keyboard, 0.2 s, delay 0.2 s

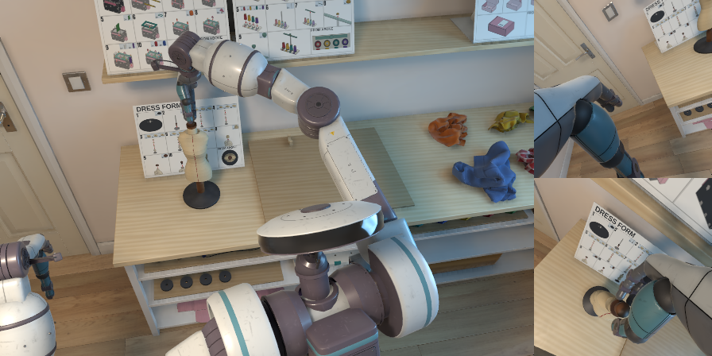R -251 948 1173, 9 89 -45, -15 46 88, 35, tips 22 30 153, 34 85 154, 9 86 154. L -581 1045 634, 0 100 0, 38 0 -92, 119, tips 22 14 152, 30 -130 154, 6 -130 154. Base. Camera 2150, 1 73 68, 100 -1 0

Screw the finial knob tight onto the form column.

R> s1 q23
